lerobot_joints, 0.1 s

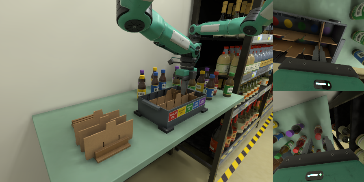R joints 50 38 -31 46 48 -88 -8, 695 -559 192, 1 0 -100, 0 -100 0, 44. L joints 61 -12 -105 64 -114 71 -91, 460 -203 88, 0 0 -100, 8 -100 0, 2. Torso joints 858. Base. Camera 7 407 353, 77 -53 -35, -56 -83 2
{"right_j1.pos": 50.0, "right_j2.pos": 38.5, "right_j3.pos": -30.9, "right_j4.pos": 46.3, "right_j5.pos": 47.6, "right_j6.pos": -88.2, "right_j7.pos": -8.0, "right_grip.pos": 40, "left_j1.pos": 60.6, "left_j2.pos": -12.4, "left_j3.pos": -104.8, "left_j4.pos": 64.1, "left_j5.pos": -113.6, "left_j6.pos": 71.3, "left_j7.pos": -91.4, "left_grip.pos": 2, "t1.pos": 857.7, "forward.pos": 0.0, "left.pos": 0.0, "turn_left.pos": 0.0}

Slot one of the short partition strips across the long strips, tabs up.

{"right_j1.pos": 49.9, "right_j2.pos": 38.5, "right_j3.pos": -30.9, "right_j4.pos": 46.4, "right_j5.pos": 47.6, "right_j6.pos": -88.3, "right_j7.pos": -7.9, "right_grip.pos": 40, "left_j1.pos": 60.4, "left_j2.pos": -12.4, "left_j3.pos": -104.9, "left_j4.pos": 64.1, "left_j5.pos": -113.6, "left_j6.pos": 71.1, "left_j7.pos": -91.4, "left_grip.pos": 20, "t1.pos": 857.4, "forward.pos": 0.0, "left.pos": 0.0, "turn_left.pos": 0.0}
